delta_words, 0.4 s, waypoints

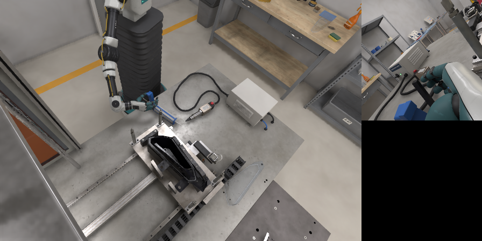R -79 1051 775, 63 15 76, 78 -12 -62, 83, tips 16 0 125, 21 99 126, 4 96 125, -13 91 121, -28 93 108. Base. Camera 1182, 10 86 50, 99 -11 0

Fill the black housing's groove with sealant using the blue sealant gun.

R right 0 tipaway 0 open 13t499483496i500512496m500515497r500519498l500512494 B500500500
